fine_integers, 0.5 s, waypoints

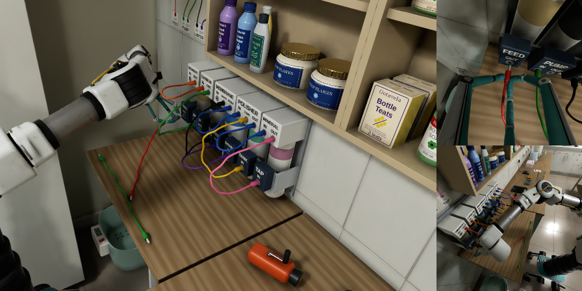R 710 171 111, 63 -9 -77, -27 -96 -11, 6, tips 0 -18 198, 6 3 196, -2 3 195. Base. Camera 126 -899 780, 51 67 -54, 82 -57 8
70993,17117,11080,-29149,4577,-10548,624,0,-1764,19835,616,274,19606,-239,343,19471,0,0,0

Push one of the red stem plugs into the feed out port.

72415,17190,11082,-29115,4056,-10487,1649,0,823,18941,-1529,-922,18481,1601,-980,18506,3,-9,0
